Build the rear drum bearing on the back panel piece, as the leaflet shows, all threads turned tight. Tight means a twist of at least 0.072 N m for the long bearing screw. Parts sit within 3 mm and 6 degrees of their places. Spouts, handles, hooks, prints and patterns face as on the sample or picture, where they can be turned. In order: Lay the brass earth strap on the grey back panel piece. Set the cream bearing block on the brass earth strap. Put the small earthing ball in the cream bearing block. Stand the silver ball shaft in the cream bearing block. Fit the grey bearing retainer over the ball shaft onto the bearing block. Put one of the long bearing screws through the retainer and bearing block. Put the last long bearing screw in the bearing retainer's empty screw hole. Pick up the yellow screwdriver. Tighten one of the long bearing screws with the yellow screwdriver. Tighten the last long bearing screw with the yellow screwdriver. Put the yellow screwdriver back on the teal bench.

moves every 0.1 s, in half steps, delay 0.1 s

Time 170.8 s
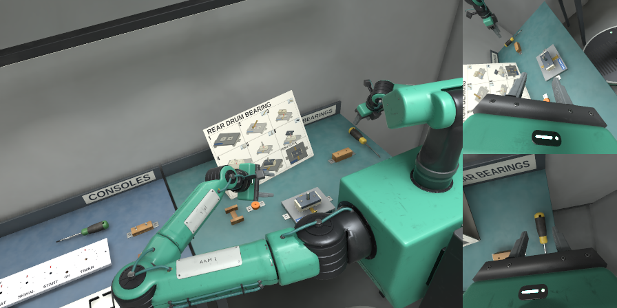C541 R608739560484589543593499537052e700686492 L507710452565563543487564425055e431671345

hold
hold
hold
hold
hold
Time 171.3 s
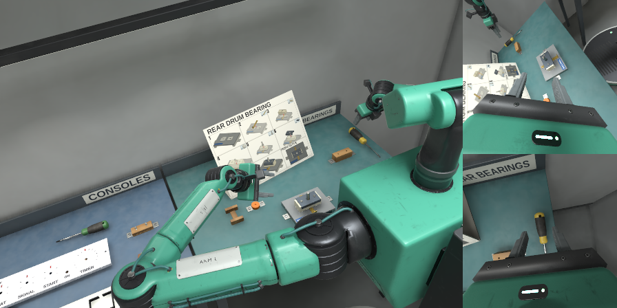C541 R608739560484589543593499537052e700686492 L507710452565563543487564425055e431671345

done
